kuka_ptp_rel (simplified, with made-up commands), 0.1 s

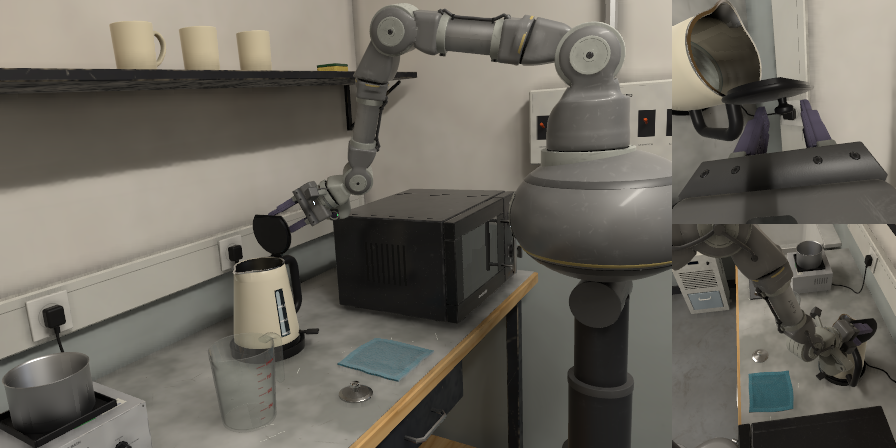R joints -14 70 -10 94 -22 -50 112, 697 135 293, 81 37 -45, 45 11 89, 43. Torso joints 525. Camera -202 1147 557, 57 -79 -20, -82 -57 -8

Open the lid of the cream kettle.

PTP_REL {A1 0.10, A2 0.01, A3 0.10, A4 -0.14, A5 -0.14, A6 0.14, A7 0.22}
GRIP(43.9)
